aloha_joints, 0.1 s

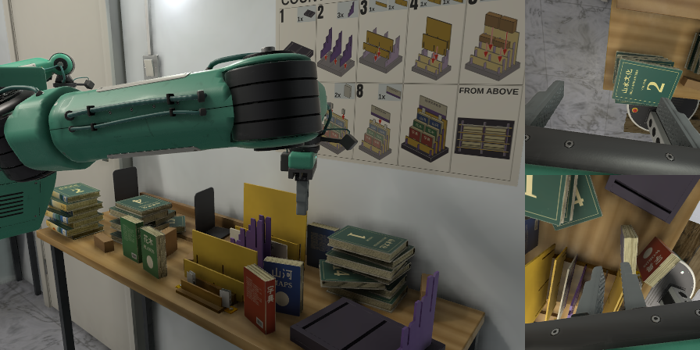R joints 115 70 -117 108 98 -84 94, 526 -419 1007, 0 1 -100, -85 -53 0, 20. L joints 136 85 -120 114 -81 102 -151, 442 490 1096, 1 0 -100, 0 -100 0, 110. Torso joints 628. Base. Camera -147 -945 1283, 70 67 -24, 69 -73 -1
[2.370, 1.483, -2.100, 1.986, -1.406, 1.780, -2.639, 1.00, 2.008, 1.219, -2.038, 1.880, 1.703, -1.471, 1.633, 0.18, 0.628, 0.000, 0.000, 0.000]

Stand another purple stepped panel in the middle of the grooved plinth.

[2.368, 1.485, -2.102, 1.988, -1.409, 1.776, -2.640, 1.00, 1.991, 1.130, -2.027, 1.926, 1.727, -1.434, 1.950, 0.18, 0.631, 0.000, 0.000, 0.000]
